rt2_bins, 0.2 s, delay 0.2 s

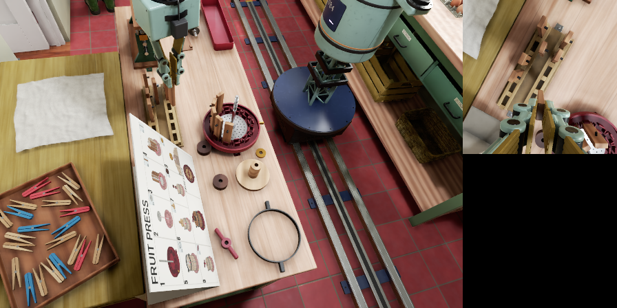R 843 366 211, 3 1 -100, -93 -36 -3, 9. Camera 889 944 816, -21 -45 -87, -96 25 11

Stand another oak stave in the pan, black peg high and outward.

0 96 127 148 129 129 160 254
